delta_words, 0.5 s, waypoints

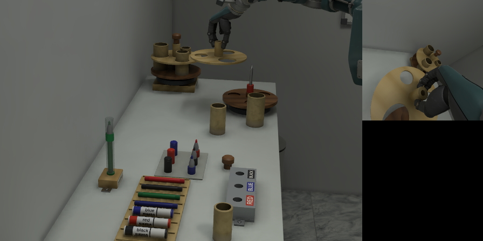R 137 494 1994, -1 100 1, -65 -1 76, 20, tips 15 27 124, 24 63 125, 6 61 125, -10 42 56, -22 42 51. Base. Camera 723, 1 36 93, 100 -2 0

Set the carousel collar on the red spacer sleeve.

R right 105 down 8 near 4 cw 17 tipright 1 close 15t503522493i498488497m500491496r500499501l500500500
